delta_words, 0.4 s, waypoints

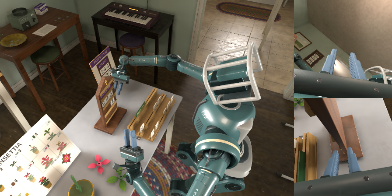R -195 979 966, -26 76 -59, -92 0 40, 20. L -79 807 547, -8 -78 62, 72 -48 -51, 30. Base. Camera 1893, 0 73 68, 100 0 0

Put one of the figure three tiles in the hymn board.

R right 64 near 23 tipaway 5 tipright 2 L right 0
